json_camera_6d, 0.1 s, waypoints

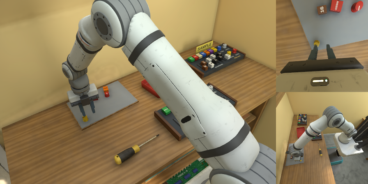R -211 83 886, 6 75 66, 91 -32 28, 30. Base. Camera 1541, -6 -75 -66
{"arm": {"position": [-0.211, 0.083, 0.886], "rotation": [-0.415, -0.587, 0.695, 0.908, -0.315, 0.276], "gripper": 0.030}, "base": [0.000, 0.000, 0.000]}

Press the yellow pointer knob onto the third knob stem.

{"arm": {"position": [-0.230, 0.090, 0.886], "rotation": [-0.446, -0.575, 0.686, 0.893, -0.331, 0.303], "gripper": 0.030}, "base": [0.000, 0.000, 0.000]}
